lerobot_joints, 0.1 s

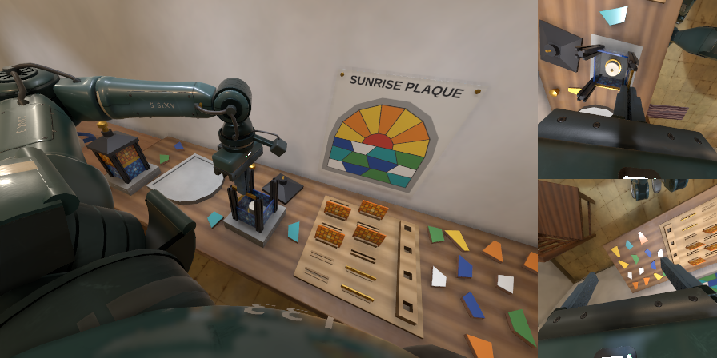R joints -14 131 35 104 -47 94 -147, 373 -303 393, 0 0 -100, 0 100 0, 110. L joints 123 80 -121 131 -84 88 -33, 325 319 175, -1 0 -100, -99 -14 1, 3. Torso joints 408. Base. Head 39 42. Camera 94 53 522, 57 46 -68, 63 -78 0
{"right_j1.pos": -13.6, "right_j2.pos": 131.0, "right_j3.pos": 35.3, "right_j4.pos": 103.8, "right_j5.pos": -47.4, "right_j6.pos": 94.2, "right_j7.pos": -146.6, "right_grip.pos": 100, "left_j1.pos": 123.0, "left_j2.pos": 80.1, "left_j3.pos": -120.8, "left_j4.pos": 130.6, "left_j5.pos": -84.5, "left_j6.pos": 88.1, "left_j7.pos": -32.9, "left_grip.pos": 2, "t1.pos": 408.1, "forward.pos": 0.0, "left.pos": 0.0, "turn_left.pos": 0.0, "pan.pos": 39.1, "tilt.pos": 42.5}

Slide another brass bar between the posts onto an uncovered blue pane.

{"right_j1.pos": -13.6, "right_j2.pos": 131.0, "right_j3.pos": 35.3, "right_j4.pos": 103.9, "right_j5.pos": -47.4, "right_j6.pos": 94.2, "right_j7.pos": -146.6, "right_grip.pos": 100, "left_j1.pos": 121.3, "left_j2.pos": 80.3, "left_j3.pos": -120.4, "left_j4.pos": 130.6, "left_j5.pos": -85.6, "left_j6.pos": 87.3, "left_j7.pos": -32.8, "left_grip.pos": 0, "t1.pos": 408.6, "forward.pos": 0.0, "left.pos": -0.2, "turn_left.pos": 0.0, "pan.pos": 39.0, "tilt.pos": 42.4}
